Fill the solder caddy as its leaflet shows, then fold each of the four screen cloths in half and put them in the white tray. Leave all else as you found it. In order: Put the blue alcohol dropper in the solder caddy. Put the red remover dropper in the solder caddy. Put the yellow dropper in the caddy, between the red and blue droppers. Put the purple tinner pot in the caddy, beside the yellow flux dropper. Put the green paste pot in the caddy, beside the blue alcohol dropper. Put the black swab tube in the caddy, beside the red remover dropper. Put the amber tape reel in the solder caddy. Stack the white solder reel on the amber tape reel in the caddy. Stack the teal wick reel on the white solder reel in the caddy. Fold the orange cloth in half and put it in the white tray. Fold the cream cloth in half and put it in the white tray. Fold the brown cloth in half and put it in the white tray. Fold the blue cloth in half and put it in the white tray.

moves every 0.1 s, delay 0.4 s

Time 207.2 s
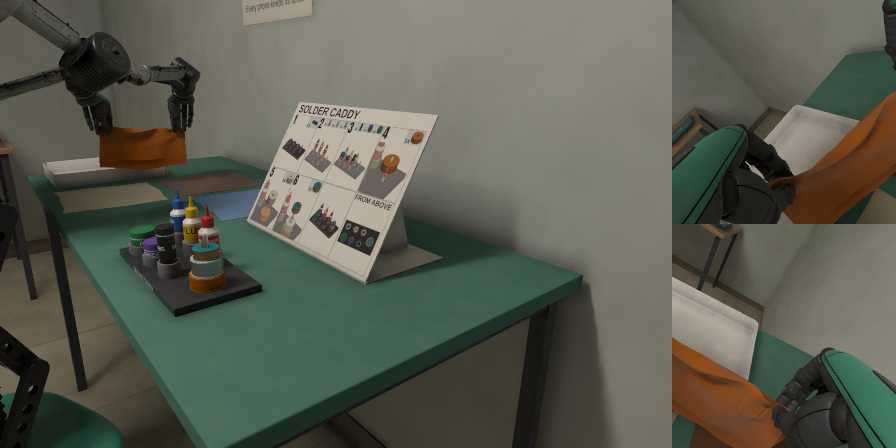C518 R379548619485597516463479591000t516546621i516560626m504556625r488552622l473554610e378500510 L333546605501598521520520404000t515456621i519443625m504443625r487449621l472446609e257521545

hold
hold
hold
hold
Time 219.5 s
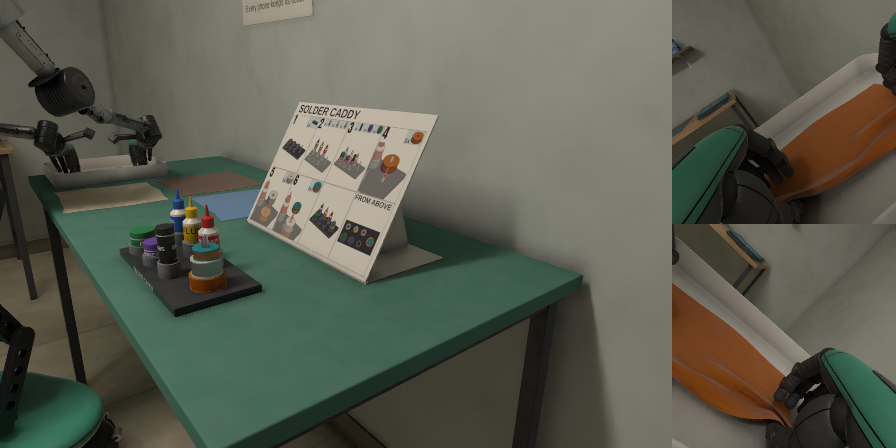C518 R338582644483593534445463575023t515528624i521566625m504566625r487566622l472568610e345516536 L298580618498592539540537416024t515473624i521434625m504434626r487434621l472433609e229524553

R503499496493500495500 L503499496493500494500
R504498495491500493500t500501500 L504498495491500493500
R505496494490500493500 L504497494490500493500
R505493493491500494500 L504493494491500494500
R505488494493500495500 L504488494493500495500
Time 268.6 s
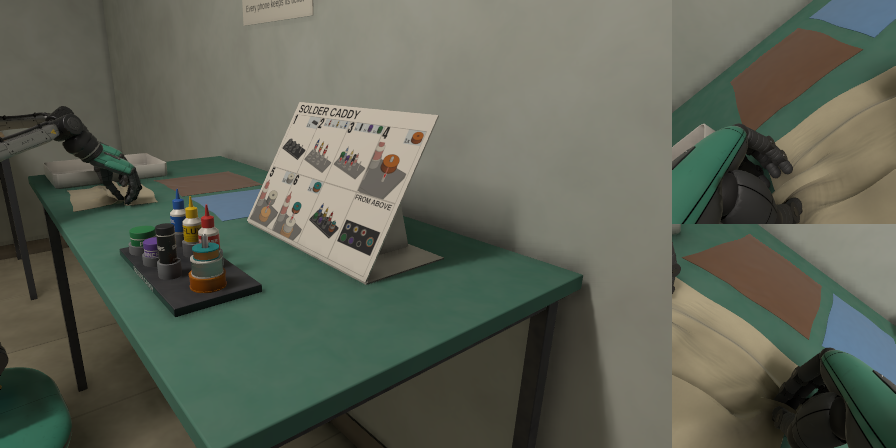C518 R362585551496600507583500556000t516545621i519558624m503559625r488555621l472556609e313544455 L338583596508600494414504449028t515470624i521430625m504425625r487432622l472431609e228536592

Lt502481491i499511496m500509498r500502500l500502500
Lt502482492i499511497m500509498r500502500l500502500
Lt502484492i499511496m500506498r500503500l500503500
Lt503484492i500513496m500504499r500503500l500503500
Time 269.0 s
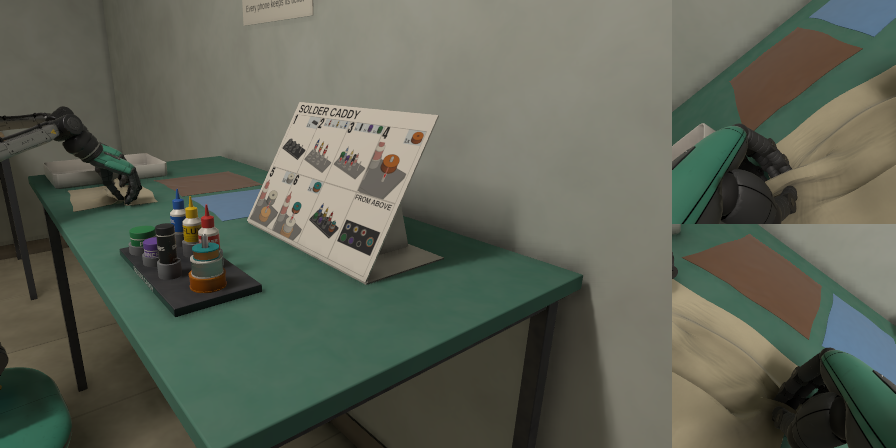C518 R362585551496600507583500556000t516545621i519558624m503559625r488555621l472556609e313544455 L338583596508600494414503449009t516458620i521438623m504430624r487434622l472432609e228537592

Lt503483491m500505499r500504500l500503500
Li500514495
Lt502483491i499515495l500502500
Lt502483491m500504499r500501500
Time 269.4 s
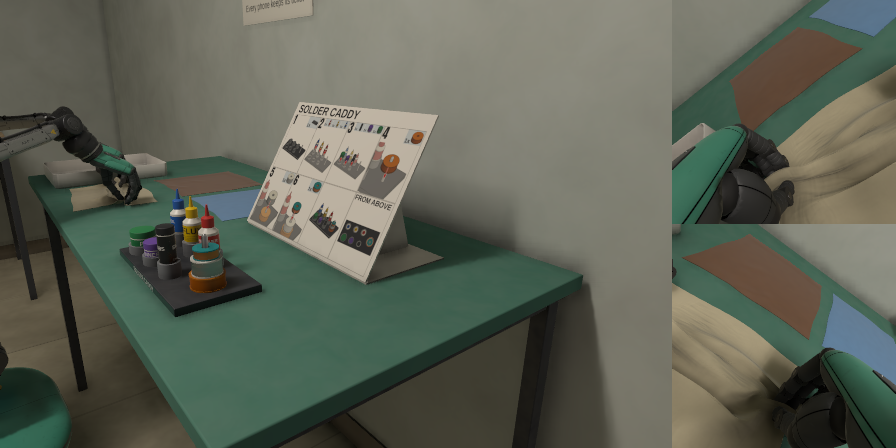C518 R362585551496600507583500556000t516545621i519558624m503559625r488555621l472556609e313544455 L338583596508600494414503449000t516453619i520439623m504438623r487437622l472436609e228537592

Lt502482491i499516495m500505499r500501500l500502500
Lr500502500
Lt503481490i499517494m500506498l500502500
Lr500502500
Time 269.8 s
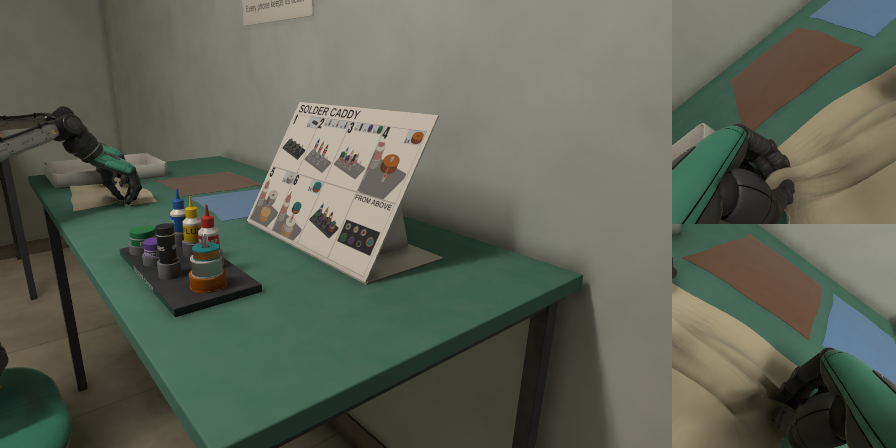C518 R362585551496600507583500556000t516545621i519558624m503559625r488555621l472556609e313544455 L338583596508600494414503449000t516452619i521439624m504440623r487440622l472438609e228537592

Lt503481490i499518494
Ll501501500
Lt503480489i499518493m501506498r500501500
Li498519492m501506498l500502500
Rt503522489i501485494m501492497r499501501l500501501 Lt502482491i498517494m501505499r500499500l499500500
Rt501502499i501500500m501506501r499513503l498513503 Lt500501501i499502500m500492502r499488502l499490502
Rt499469505i501525503m500527502r499527503l497528501 Lt499533507i500477502m500472503r499470502l497473501
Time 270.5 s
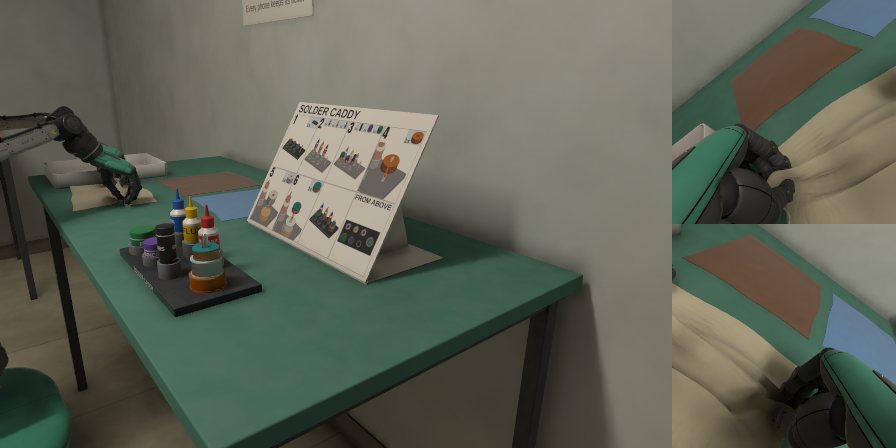C518 R362585551496600507583500556000t516545621i519558624m503559625r488555621l472556609e313544455 L338583596508600494414503449000t517451620i522439625m504441623r487443622l473441609e228536592

Rt499454504i500533502m500532502r500538500l499534497 Lt499548505i500467500m500466502r501466501l501469498
Rt499456502i500531501m500530501r501534498l502528494 Lt499546502i500470500m500469501r500474499l501476496
Rt500469498i500520498m501526498r502522497l501516495 Lt499537497i500481498m500476498r501486498l502487496
Rt500479496i500509498m501522496r501509498l502507497 Lt499529495i500492499m500491499r500492498l501493497
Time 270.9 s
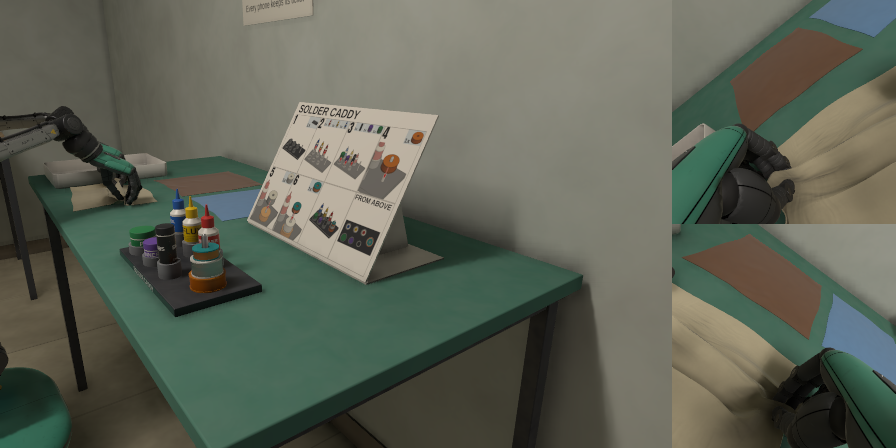C518 R361584551496600507583500556008t516541622i520563626m504565625r487565624l470569612e312544455 L338583596508600494414503449008t516457622i521435626m504434625r487431624l471430611e228536592

Rt500483496m500519496r500502499l501503499 Lt500523495m500498499l500494498
Rm500505499 Lt500515496m500502500l500497499
R499499500m500494502 L500500499t500507498
R500498500t500504501m500490502 L500498500t500496501m500502500l500499500
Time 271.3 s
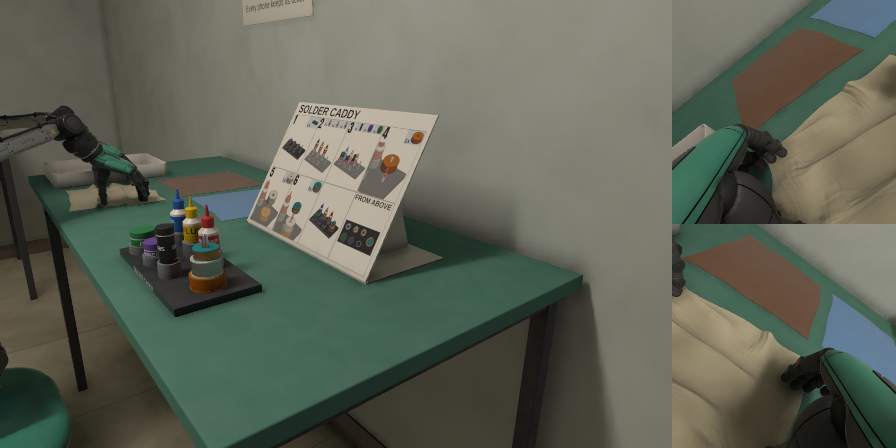C518 R362585551496600507583500556087t515497625i521597626m504601625r488600622l471598606e313544455 L338583596507600494414503449088t515504624i521402626m504400625r487404622l472405607e228536592

R500497500t500508502 L500497500t500488504r500503500l500501500
R501497500t500508502m500496501 L500497500500500501500t500483505i500503501m500502501r500505500l500503502
R501496500 L500496499t500481504i500506501m500503501r500505500l500503501
R501496500 L500496499
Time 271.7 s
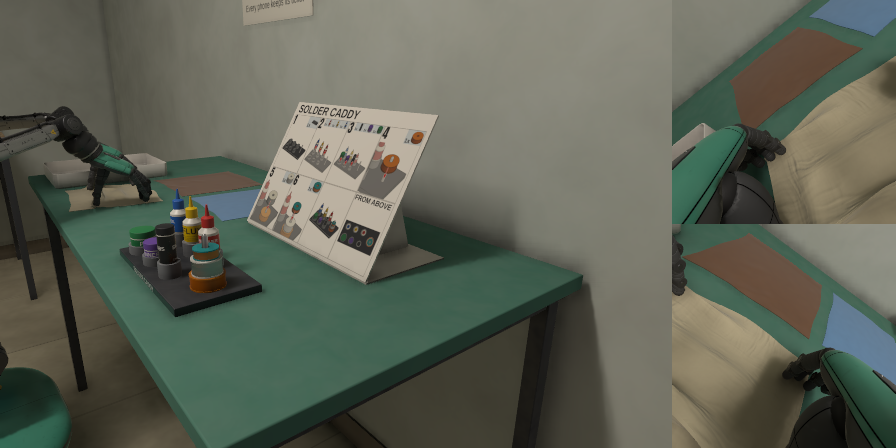C518 R361585551495600507583500556096t515486622i521598625m504604624r488599621l472599605e312544455 L338583596507600494414503449096t515518621i521401626m504400625r487401622l472402606e228537592

R501496500499500501500 L500496500499500501500t500490501i500504500m500503500
R501497500 L500497500t500508498i500495498m500498499r500495500l500495498
R501497501 L500497499499500501500i500494499
R501498501500500501500 Lt500510498m500497500
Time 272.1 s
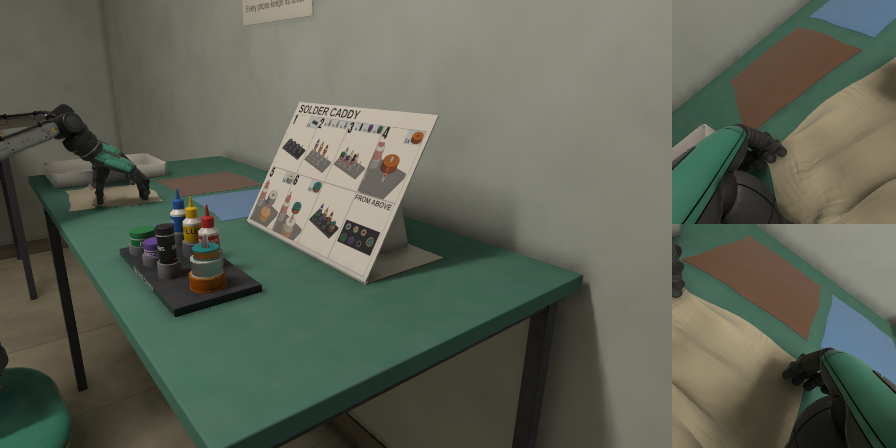C518 R362583551495600507583500556088t515495624i521598625m504598625r488599621l472599605e313544455 L338581595506600494414502449076t515496626i521407627m504404626r487406622l472406607e228536592

L499498499499500501500
R501499500499500501500 L499499499499500502500
R501499500499500501500 L499499499
R501500500499500501500 L499500499500500501500
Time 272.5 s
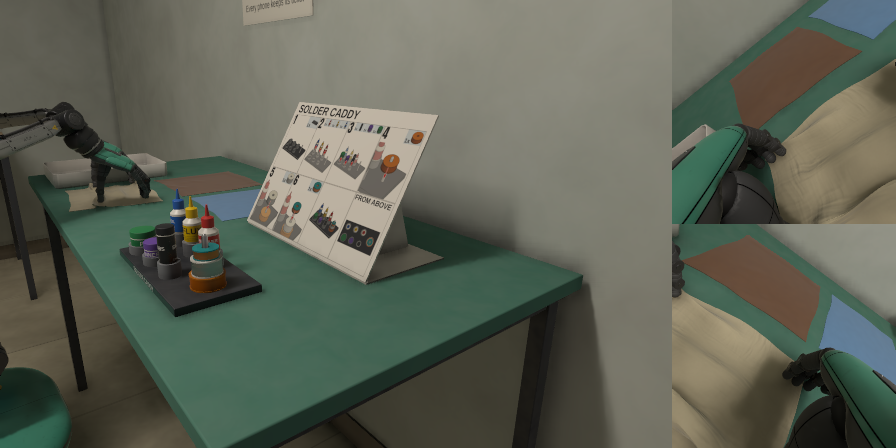C518 R362582552494600506583501556088t515495624i521598625m504598626r488599621l472599605e314544456 L338580595505600492414500449086t515503625i521402625m504402625r487402622l472401605e229536593

R501500500 L499500499499500502500
R501500500499500501500
R501500500
R501500500500500501500 L500500499499500501500
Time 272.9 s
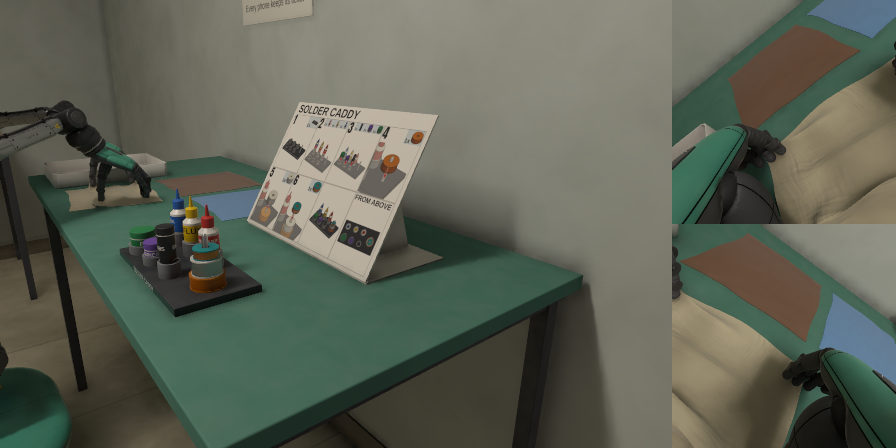C518 R363582551493600505583503556088t515495624i521598625m504598626r488599621l472599605e314544457 L337580595503600492414498449088t515505624i521402626m504402625r487402622l472401605e229536593

hold
L499500499500500501500
R501500500 L499500499500500501500
R501501500499500501500 L500501499
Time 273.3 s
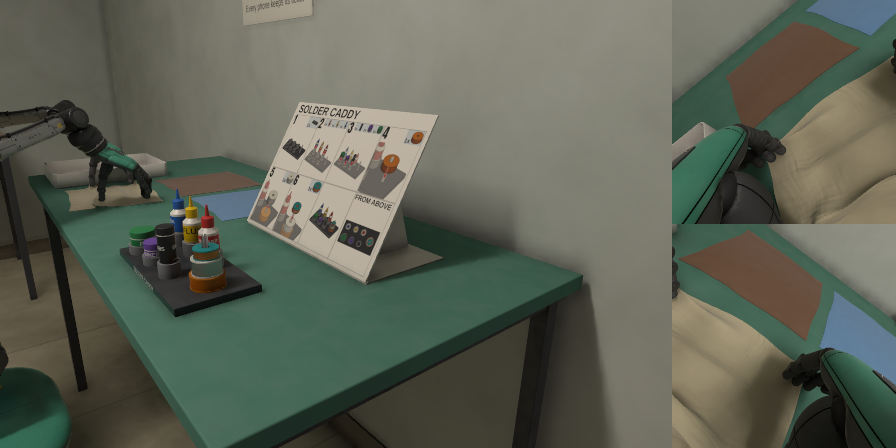C518 R363582551491600504583505556088t515495624i521598625m504598626r488599621l472599605e315544457 L337580595501600491414496449088t515505624i521402626m504402625r487402622l472401605e230536593

L500501500
R500502501
L499501500
R500502500 L499502500499500501500
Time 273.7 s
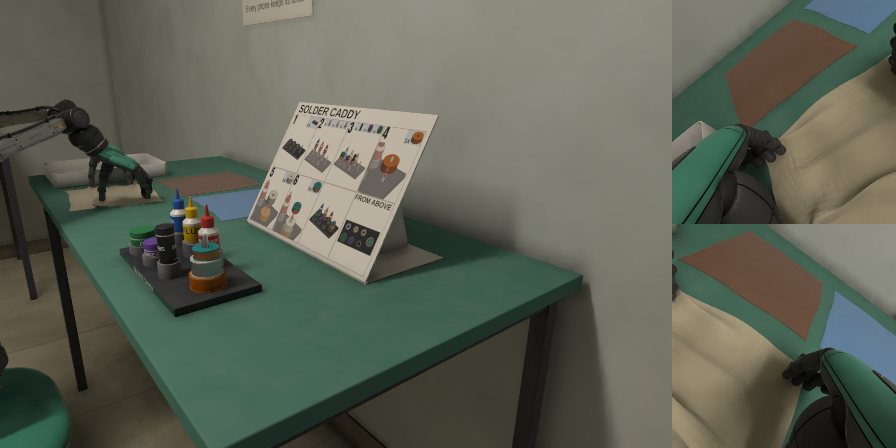C518 R363582551490599504583506556088t515495624i521598625m504598626r488599621l472599605e315544458 L337580594500599490414495449088t515505624i521402626m504402625r487402622l472401605e231536593

L500502500
R500502499 L501501500500500500500
R500502500 L500502500
hold
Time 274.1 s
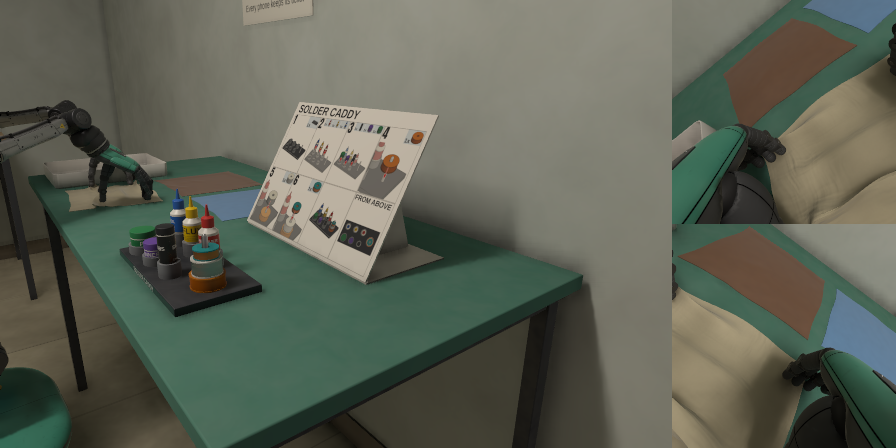C518 R363583552490599504582506556088t515495624i521598625m504598626r488599621l472599605e315544458 L337581594499599489414494449088t515505624i521402626m504402625r487402622l472401605e230536593

hold
R500501500 L500501500
hold
Rm499501499
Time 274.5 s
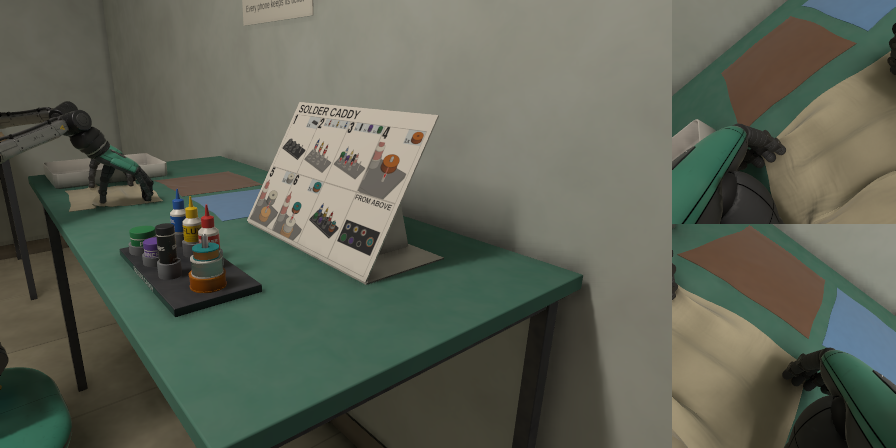C518 R363584552490599504583506556088t515495624i521598625m504598626r488599621l472599605e315544458 L337582594499599489414494449088t515505624i521402626m504402625r487402622l472401605e231536593

hold
Rm499501500
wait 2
R500500500499500501500 L500500500499500501500
R501500500499500502500 L501500501499500502500
R502500501499500502500 L502500501499500502500
R503500502498500502500 L503499502498500503500
R505500503498500503500 L505499503
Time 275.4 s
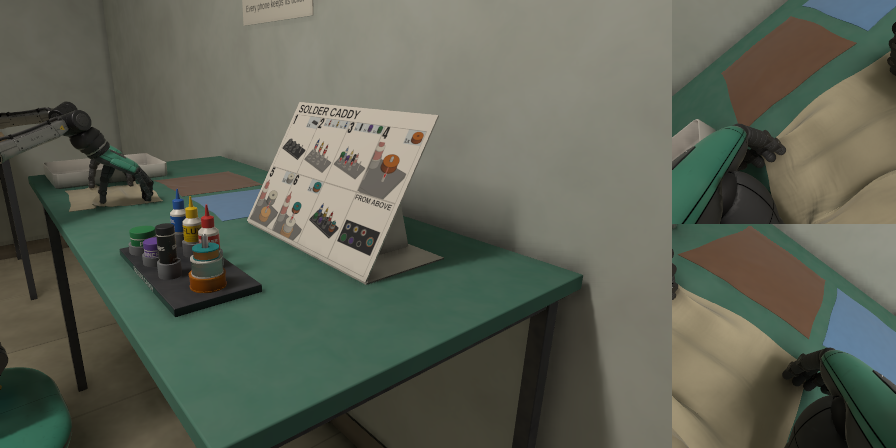C518 R363584552490599504582506556088t515495624i521598625m504599625r488599621l472599605e315544458 L337582594499599489414494449088t515505624i521402626m504401625r487402622l472401605e231536593

R506500503 L506500504499500502500
R506500504499500502500 L507500504499500502500m500498500
R506500504m500505500 L507500504m499496500
R507501504 L507500504m499495500
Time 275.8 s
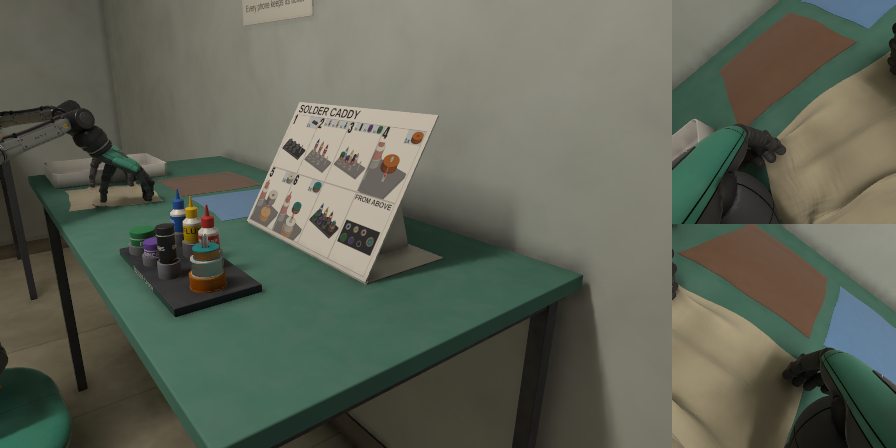C518 R364583552487599502582510556087t515495624i521598625m504596625r488599621l472599605e317544460 L338581595496599487415490449087t515505624i521402626m504404625r487402622l472401605e233535593

R507501504m500506500 L507500504m499494499
R506500504 L507500505
R506501504m500507500 L507500505m500495499
R506501504 L507500504
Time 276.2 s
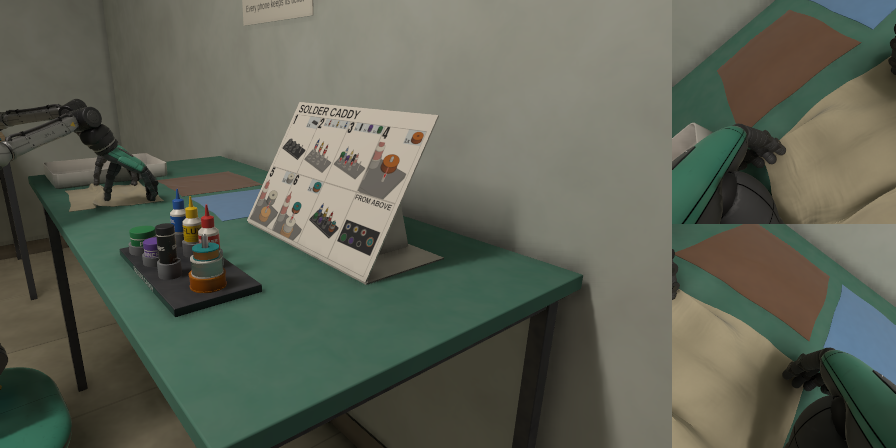C518 R366583553485599501582512556087t515495624i521598625m504595625r488599621l472599605e318544462 L340581596494599487415488449087t515505624i521402626m504404625r487402622l472401605e236535593

R506501504 L506500503m501498500
R505501504m500507500 L505501503m501500501
R504501503 L505500503m500502501
R503501502 L504500502m500501501
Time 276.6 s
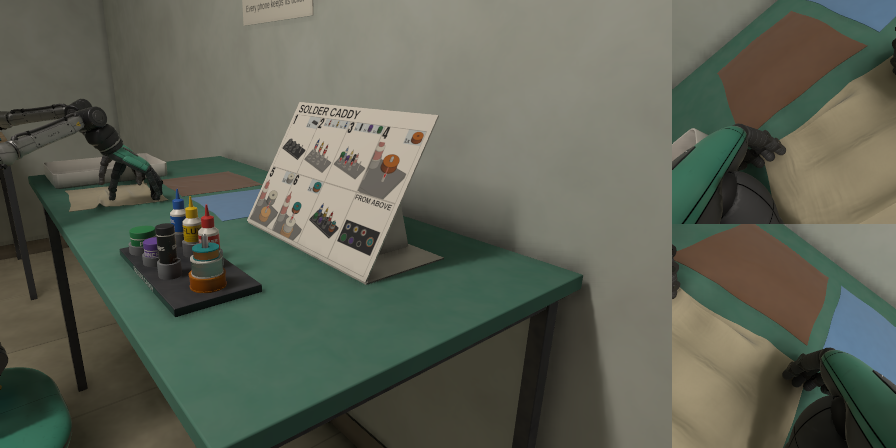C518 R369583555485599501582512556087t515495624i521598625m504597625r488599621l472599605e320543465 L343581598494599486415488449089t515505624i521402626m503399624r487402622l472401605e239534593

R503501502
hold
L501501501
Rm499506500
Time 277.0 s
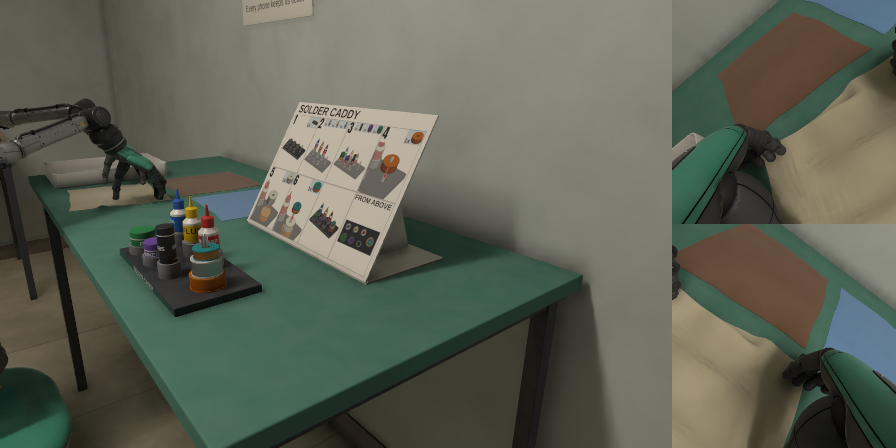C518 R370583556485599501582512556088t515495624i521598625m504598625r488599621l472599605e321543466 L345581599494599487415488449088t515505624i521402626m504402625r487402622l472401605e241534593

Lm500498500
hold
R501499500 L501499500
R501497500 L500498500i500500499m500497499
R500496500500500499500 L500496500500501499500
R498495499501501498500t500503500i500498500m500502500r500498500l500499500 L498495499501501498500t500498500m500501500r500501500
R495496497502501498500t500505500i500495500m501493500r500495500l500496502 L496496498502501497500t500495500i500504500m500506500r500504500l500503502
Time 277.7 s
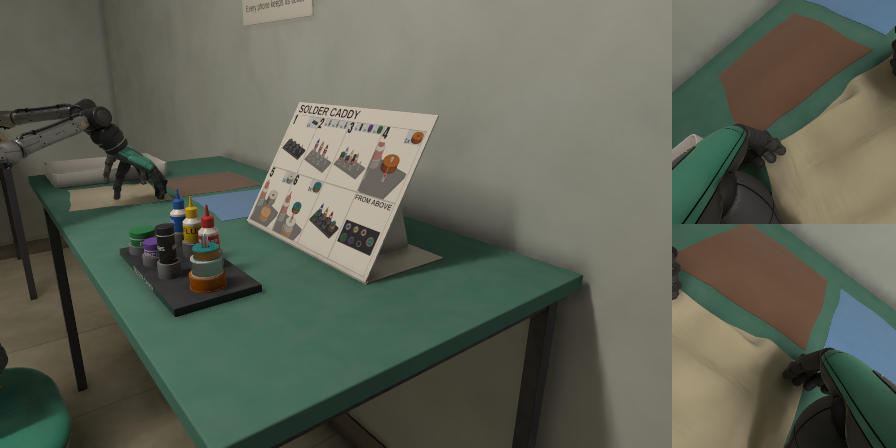C518 R371583556485599501582512556089t515495624i521598625m504601625r488599621l472599605e321543466 L345581599495599487415488449088t515505624i521402626m504403626r487402622l472401605e241534593

R493497496502501497500t500503500i500499500m501499500r500496500l500497501 L495497497502501496500t500493501i500505501m500503501r500507500l500506503
R492499496502502496500t500513501i500494501m500496500r500497500 L494500497502502496500t500499500i500503500m500501500r500501500l500504502
R490501496503502496500t500501500i500499500m500497500l500499500 L493501497503502496500t499500500i500501500m500502500r500501500
R489502495503501497500m500495500 L493502496503502496500t500501500
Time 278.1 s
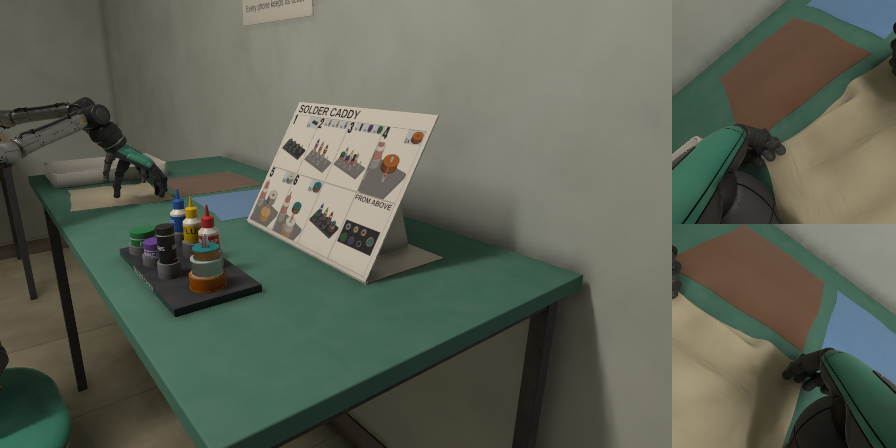C518 R370581556487599502583509555086t515498624i521596625m504603625r488597621l472597606e320543465 L345579599497599488414491450085t515503624i521403625m504403625r487403622l472401605e239534594

R490502495502501497500m500495500 L492503496502501496500
R491503495501501498500m500496500l499503499 L493503496501501497500
R492504496501501498500 L494503497501501498500e490499502
R494504497 L496504498
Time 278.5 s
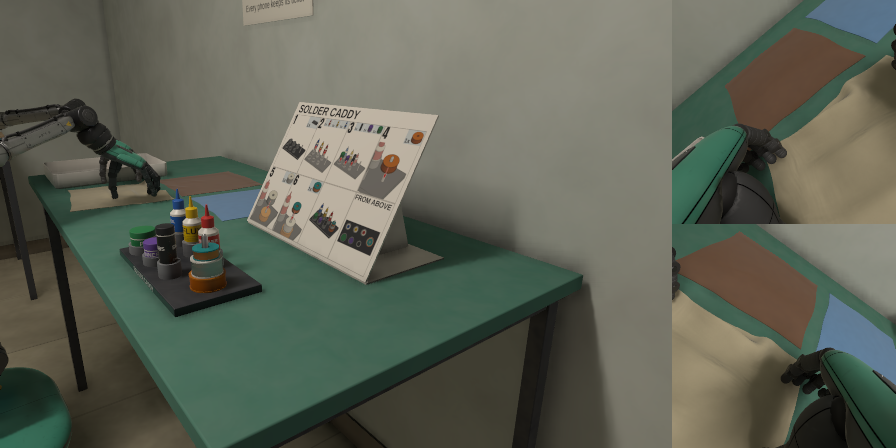C518 R366581554493600506584502554078t515502624i521593626m504597625r488594621l473592608e316544460 L342579598503600492412499452079t515500625i521406625m504406625r487406622l472406607e234535594

R496504498 L497504498500500499500
R498504499 L498504499
R499503500 L499503500
R500502500 L500502500
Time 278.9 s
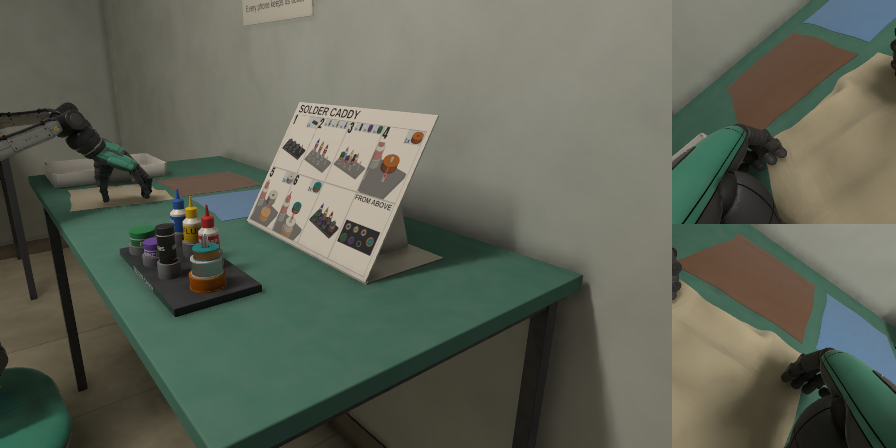C518 R363583552496600508585499553078t515500624i521593625m504594625r488594621l472594607e313545458 L340581597506600494412502453079t515500625i521406625m504406625r487406622l472406607e230535594

R500502500 L500502500
hold
R500501500 L500501500
hold
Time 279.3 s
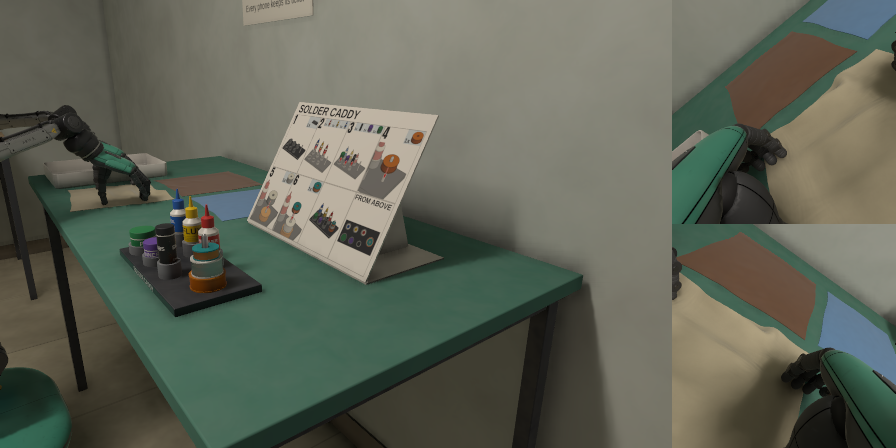C518 R362584552496600508585499553078t515500624i521593625m504594625r488594621l472595607e312545457 L339582596507600494412503453079t515500625i521406625m504406625r487406622l472406607e229536593

Lt500499499
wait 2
Rt500502500i500499500m500499500r499498500l500499500 L500501500t500497500i500502500m500501500r500501500l500501500
Rt500506501i500498500r499494500l500495502 Lt500494500i500503500r500506500l501505502
Rt500513501i500494501m500497500 Lt500488501i500506501m500503500r500507500
R500501500t500520500i500491501m500494500r500496500 Lt500486501i500507501m500505500l500504501
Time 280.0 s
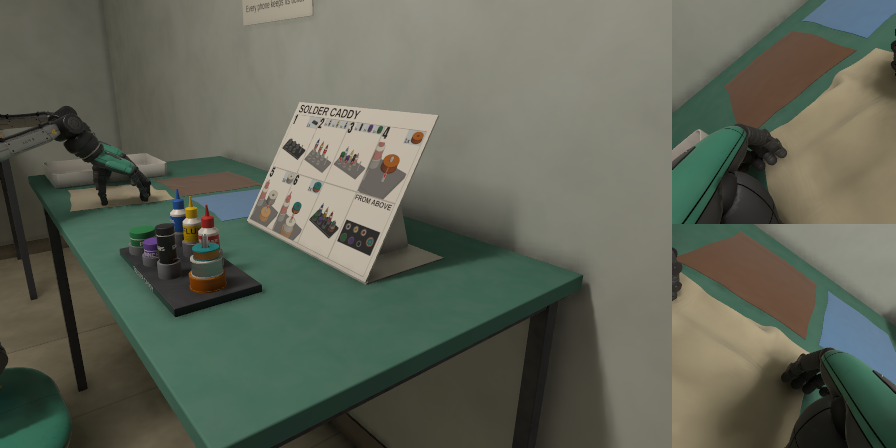C518 R362585552496600508585499553078t515500624i521593625m504593625r488594621l472595607e312545457 L339583596507600493412503453079t515500624i521406625m504406625r487406622l472406607e229536593

Rt500517500 Lt500490500i500504500r500503500l500503501
Rm500496500r500497500l500498500 Lt500494500r500502500l500502500
Rt500507499i500497499m500496500r500495500l500495500 Lr500503500l500503500
Rt500504499i500499499m500497500r500496500l500497500 Lt500498500r500502500l500501500
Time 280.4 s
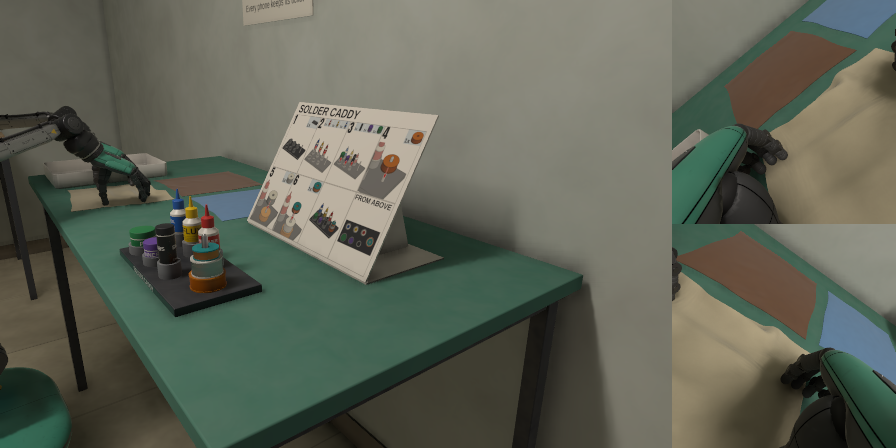C518 R362585552496600508585499553072t515504625i521589626m504593625r487589621l472591609e312545457 L339583596507600493412503453072t515496624i521411626m504407625r487412622l473410609e229536593

Rt500498500i500502500m500499500r500500501l500501500 Lt500500501i500499500r500499500l500498500
Rt500491500i500506500m500501500r500504500l501502500 Lt500502500i500498500r500496500l500496500
Rt500490500r500505500l500504500 Lt500502500l500499500
Rt500489499m500502500 Lr500497500l500499499
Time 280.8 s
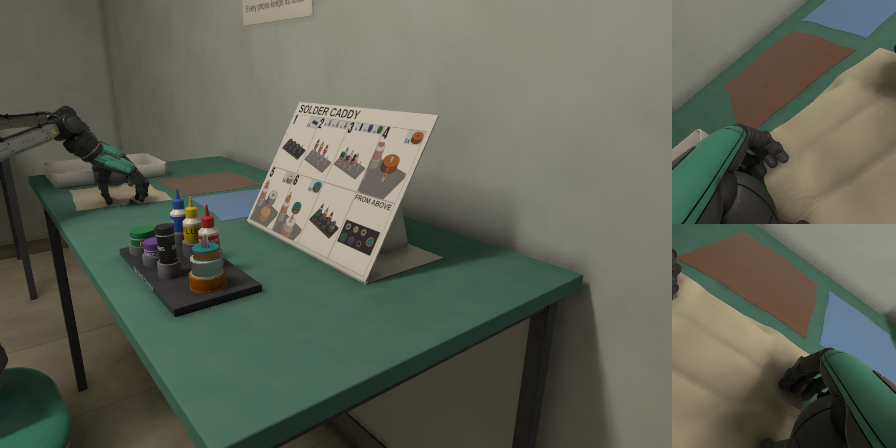C518 R362584552496600507585499553055t515515624i521582626m504587625r487584621l472586609e312545457 L339583596506600493412503453065t515492624i521414625m504411625r487416622l473414609e229536593

Rt500490500 Lt500502500
Rt500492500
Rm500502501
Rt500501500i500498500m500499501r500497500l501498500 Lt499500500r500503500l499499499
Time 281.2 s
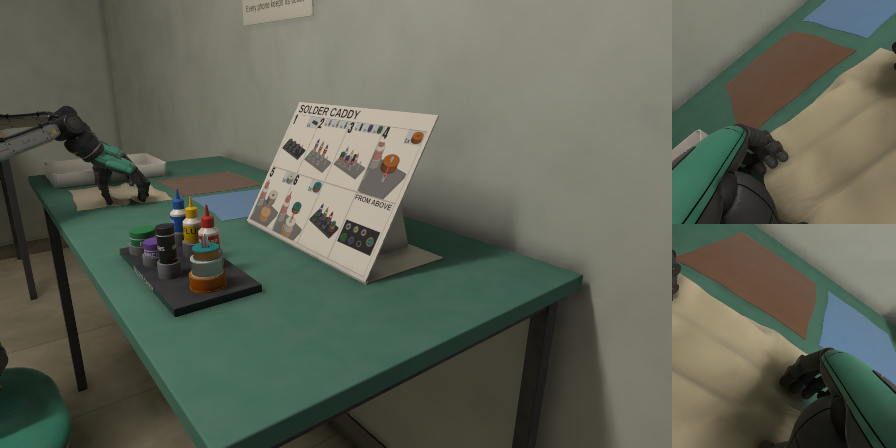C518 R363585552496600508585499553064t515509624i521588626m504587625r487589621l472590609e312545457 L339583596507600493412503453067t515494624i521412625m504412625r487412622l473412610e229536593

Rt500508500i500497500m500498500r500494500l501494500 Lt500492500i500504500m500502500r500506500l499502499
Rt501521499i500491500m500495499 Lt500484499i500508500m500504500
Rt501531496i500486499m500491499r500496500 Lt501479498i500511500m500506500
Rt501526496i500488499m500491499r500496500l499497500 Lm500506500r500504500l500502499
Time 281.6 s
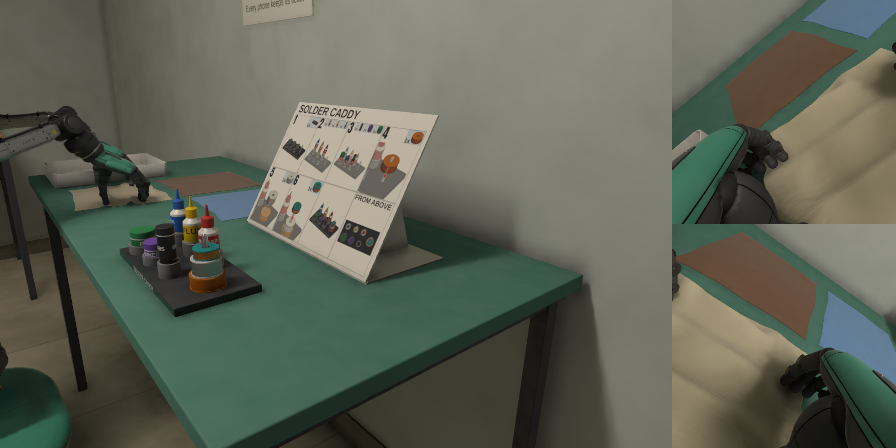C518 R362585552496600508585499553069t515504624i521588626m504587625r487589621l472590609e312545457 L339583596507600493412503453067t515494624i521412625m504412625r487412622l473414610e229536593

Rt500514498i500491499m500491500r500491500l499492500 Lt500491499i500506500m500507500r500507500l500506500
Rt500500501i500495500m500491500r500488500l500488500 Lt500498500i500504500m500508500r500509500l500508500
Rt500496501 Lt499502501m500506500
Rt499491501i500503500m500498500r500499500l500499501 Lt499506501i500498500m500502500r500501500l500500501
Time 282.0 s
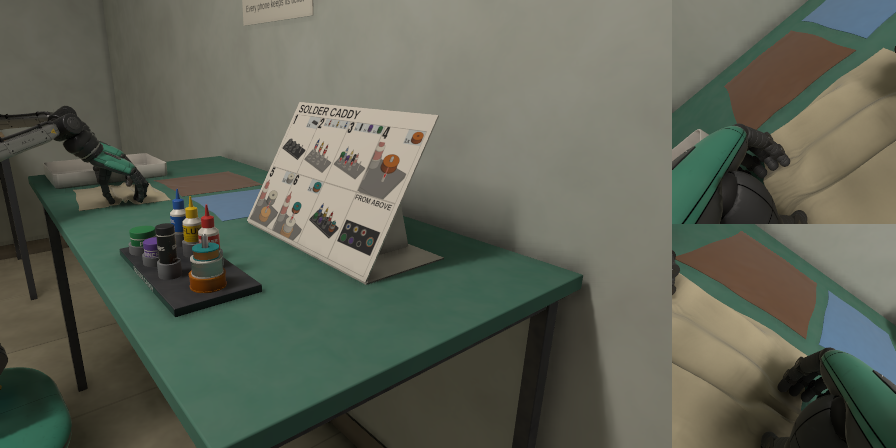C518 R362585552496600508585499553032t516530622i521574625m504581624r487582621l473584609e312545457 L339583596507600493412503453043t516477623i521422625m504416625r487418622l472416609e229536593

Rt499484502i500510501m500505501r500509500l500509501 Lt499511501i500493500m500498500r500493500l501496500
Rt499482502i501513501m500508501r500512500 Lt500513501i500491500m500496500r500491500l500492500
Rt500486501m500509500l501507499 Lt500512501l500493500
Rt500488501m500509501r500505500l500505499 Lt500512500m500496500r500496500l500496500
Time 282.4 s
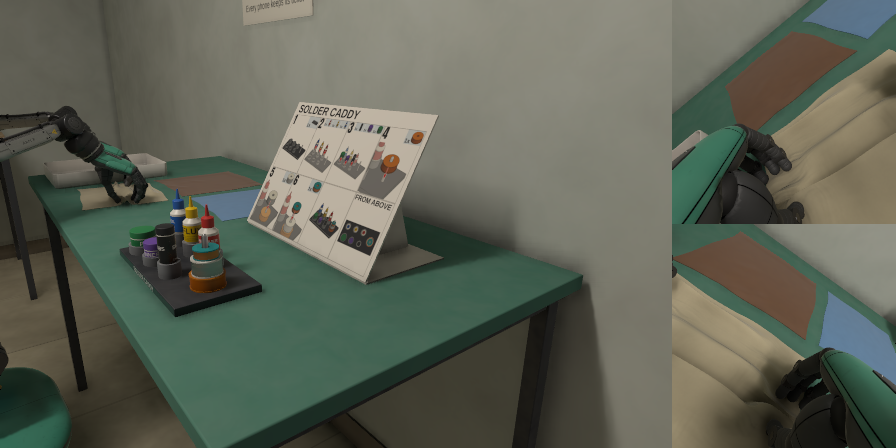C518 R363585552497600508585499553029t516529623i520570625m504575625r487571621l473573609e312545457 L339583596507600494412503453039t515477624i521425625m504421625r487426622l472423609e229536593

Rt500490500m500507500 Lt500511500l500498500
Rt500490500 Lt500511500m500499500
hold
Rt499493500 Lm500501500
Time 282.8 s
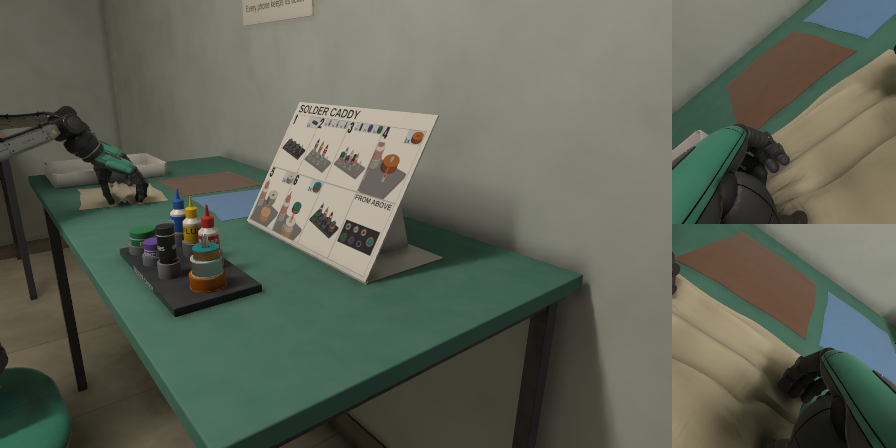C518 R363585552496600508585499553053t515515624i521583626m504583625r487583621l473584609e312545457 L339583596507600494412503453053t515485624i521417625m504417625r487417622l472415609e229536593

Rt499501500i500498500m500497501r500497500l500498500 Lt499500500i500503500m500503500r500503500l500503500
Rt500508499i499497499m500499500r500495500l500496500 Lt500492500i500504500m500502500r500506500l500506500
Rt501522498i499490499m500495500 Lt501480498i500510500m500504500
Rt502534493i499484497m500491498r500497500l500497500 Lt502470495i500514498m500507499r500504500l500504500
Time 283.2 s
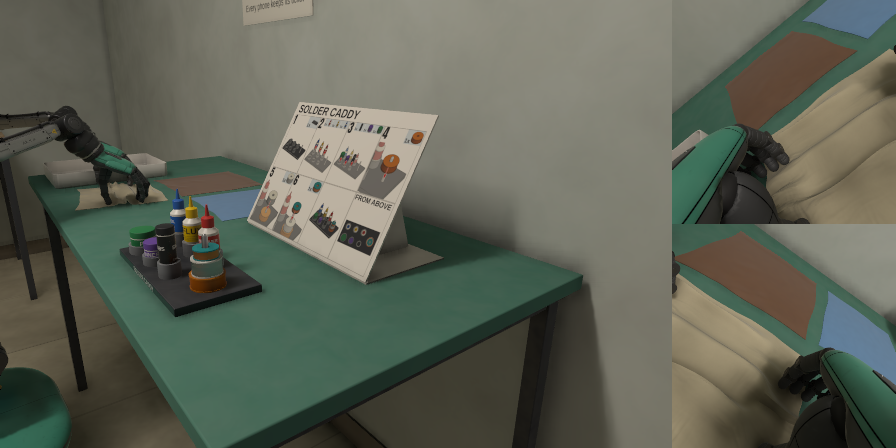C518 R363585552496600508585499553061t515509624i521583626m504586625r487584622l472586609e312545457 L339583596507600493412503453059t515491624i521417625m504416625r487416622l472414609e229536593

Rt502527494i500485498m500489499r500496500l500496500 Lt502474495m500508499r500504500l500504500
Rt500511497i500491499m500489499r500492500l500492500 Lt500489497r500504500l500504500
Rt499497502i500498501m500492500r500490500l500490500 Lt499505501i500498500m500503500r500502500l500502500
Rt499491504r500491500l500492500 Lt498517504i500492502m500500501r500498500l500498500
Rt499491504i500501501m500496501r500494500l500494500 Lt499520504i500490502m500498501r500496500l500496500
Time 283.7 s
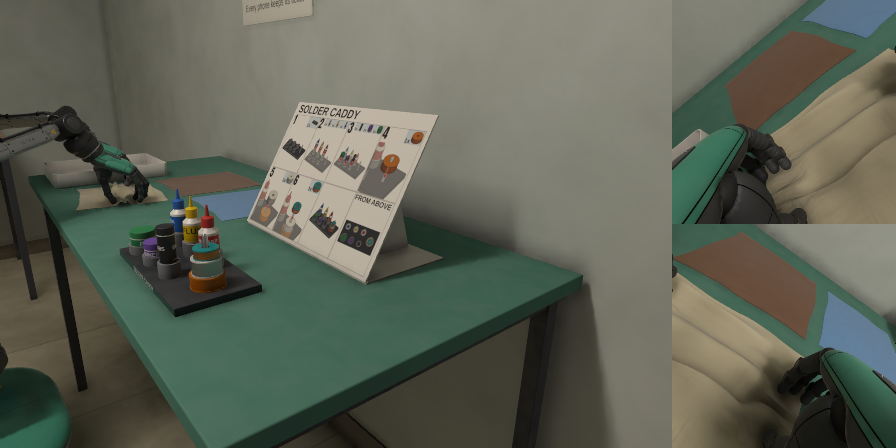C518 R362585552497600508585499553034t516528622i520573624m504583625r487579622l472581609e312545457 L339583596507600493412503453037t516475623i521427625m504420625r487422622l472420609e229536593

Rt499493503i500501501r500496500l500496500 Lt499515502
Rt499487502i501508501m500500501r500506500l500506500 Lt500509501
Rt500484501i501513501m500506501r500511500l501511500 Lt500508501
Rt500485500m500508500r500511500 Lt500508501
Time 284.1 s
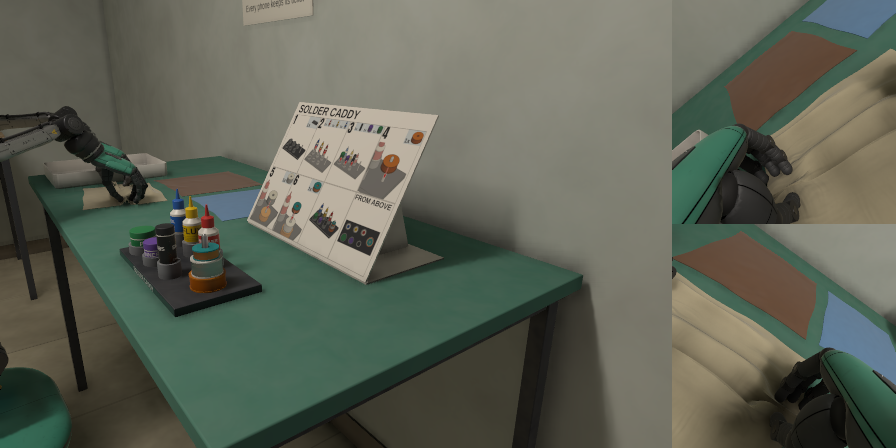C518 R362585552497600508585499553019t516535622i520565624m504573624r487568622l472570609e312545457 L339583596507600494412503453034t515473623i521427625m504423625r487424622l472422609e229536593

Rt500487500i500506500m500508500r500507500l500506500 Lm499498501
Rt500490500m499507500 Lt500507500
Rm499505501 Lt500507500
Rt499494500 Lt500507500m500499500
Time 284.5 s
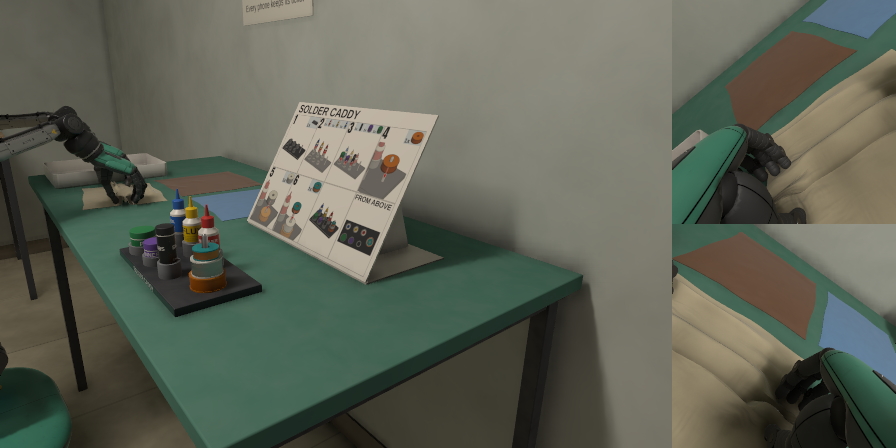C518 R362585552497600508585499553037t515522624i521575626m504574625r487574622l473577609e312545457 L339583596507600494412503453044t515481624i521422626m504422625r487421622l472419609e229536593

hold
hold
Rt500499501m500502501
Rt500500501 Lt499502500i500501500m500501500r500502500
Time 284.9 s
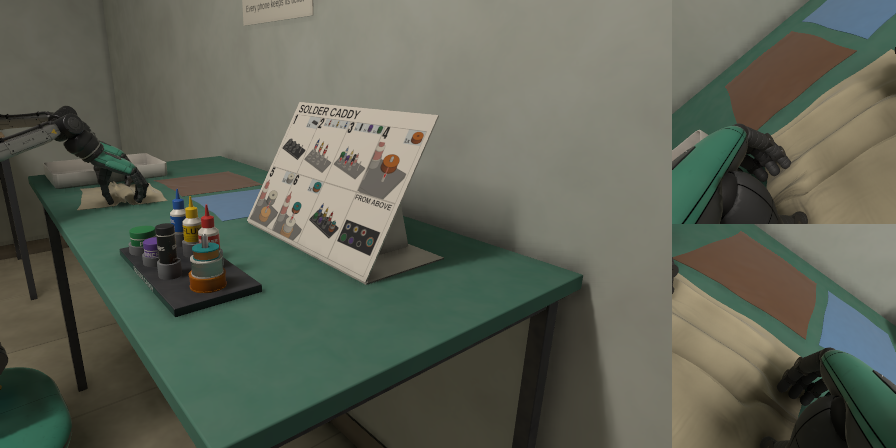C518 R362585552496600508585499553051t515514624i521578625m504580625r487579622l472580609e312545457 L339583596507600494412503453049t515486624i521422626m504422625r487421622l472419609e229536593

R501501500501500500500t500501501 Lt500498500i500502500r500505500l500504500
Rt500501500m501501501 Lt500488499i500506499m500503499r500506500l500506500
R501502501501500499500t500502500 Lt501476496i500512498m500507499
R502502501t500503500 Lt503464490i499517496m500510498r500503500l500504500
Rt500504500 Lt503468490i499516496m500511498r500505500l500505500
